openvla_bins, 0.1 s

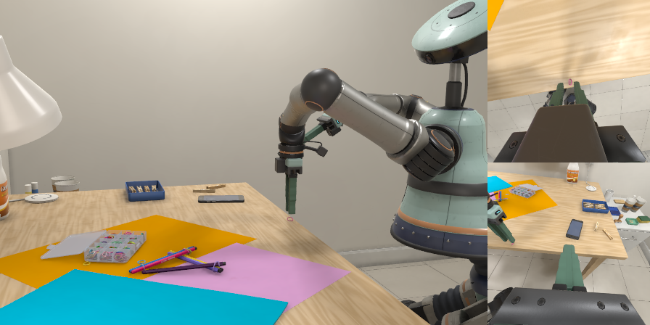R 168 -58 1740, -81 57 -13, -26 -16 95, 0. L 124 121 1508, 0 99 17, -16 -17 97, 20. Camera 417, 0 -98 -17

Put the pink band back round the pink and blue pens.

128 128 128 128 128 128 2 128 130 128 128 133 129 64
